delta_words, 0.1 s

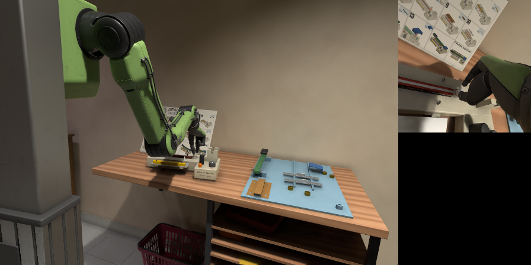R -6 322 1146, 1 100 1, 48 -1 88, 5, tips 15 34 123, 15 65 126, 6 44 75, -10 40 66. Base. Camera 1235, 1 20 98, 100 -4 0

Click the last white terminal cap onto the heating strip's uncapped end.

R right 2 up 1 away 2 tipnear 1 open 22t502481502i500505500m500500500r500500500 B500500500
